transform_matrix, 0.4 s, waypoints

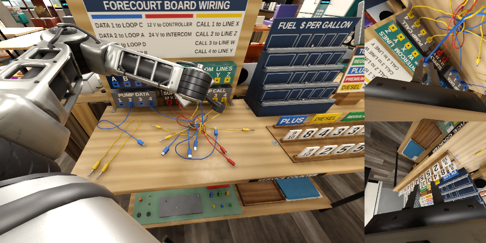R 445 -330 241, 64 0 -77, 0 100 0, 27. L 501 231 221, 76 36 -55, -65 50 -57, 13. Base. Head 32 43. Camera 111 43 471, 62 38 -68, 52 -85 0
right matrix: -0.768 0.001 0.640 0.445 0.001 1.000 0.000 -0.330 -0.640 0.001 -0.768 0.241; gripper: 0.027
left matrix: -0.064 -0.651 0.756 0.501 -0.789 0.497 0.361 0.231 -0.611 -0.573 -0.546 0.221; gripper: 0.013
base: 0.000 0.000 0.000
head: 0.551 0.750

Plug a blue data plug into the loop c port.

right matrix: -0.768 0.002 0.641 0.445 0.001 1.000 -0.001 -0.330 -0.641 0.000 -0.768 0.241
left matrix: -0.016 -0.357 0.934 0.467 -0.932 0.344 0.115 0.360 -0.363 -0.868 -0.339 0.221; gripper: 0.000
head: 0.549 0.750
